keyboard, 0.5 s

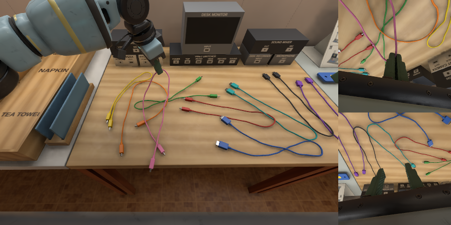R 388 197 251, -6 97 25, -97 0 -25, 45. L -36 308 418, 25 96 15, -50 0 87, 2. Base. Head 0 53. Camera 429, 0 80 60, 100 0 0

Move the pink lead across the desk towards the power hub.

L> a11 f75 w60 i2 l4 x2
